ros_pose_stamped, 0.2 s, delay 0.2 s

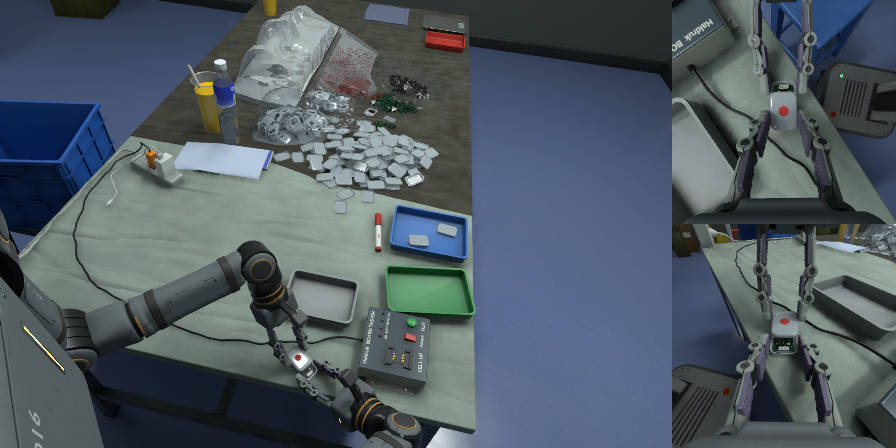R 439 99 18, -21 91 -37, 97 22 0, 38. L 426 157 37, 10 -41 -91, -98 -22 -1, 37. Camera 233 -213 865, 41 55 -73, 84 -55 6
right_pose: {position: {x: 0.4392, y: 0.0986, z: 0.0179}, orientation: {x: -0.515, y: -0.648, z: -0.350, w: 0.438}}
right_gripper: {position: 0.0380}
left_pose: {position: {x: 0.4260, y: 0.1571, z: 0.0373}, orientation: {x: 0.762, y: -0.610, z: 0.171, w: 0.133}}
left_gripper: {position: 0.0370}

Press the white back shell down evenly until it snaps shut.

right_pose: {position: {x: 0.4391, y: 0.0990, z: 0.0179}, orientation: {x: -0.515, y: -0.648, z: -0.350, w: 0.438}}
left_pose: {position: {x: 0.4280, y: 0.1483, z: 0.0341}, orientation: {x: 0.762, y: -0.610, z: 0.171, w: 0.133}}
left_gripper: {position: 0.0293}
